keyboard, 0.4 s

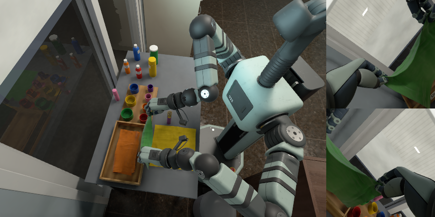R -41 697 373, -34 94 3, -94 -34 7, 0, tips 13 39 102, 17 47 105, 3 47 104, -11 43 103. L -63 700 190, -33 94 8, 92 34 -19, 0, tips 13 -34 105, 18 -42 105, 5 -38 105, -10 -38 102. Base. Camera 971, 1 87 50, 100 -1 0

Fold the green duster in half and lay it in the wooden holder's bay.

R> a1 f1 s1 L> a2 f1 s2 B -2 -1 0.1
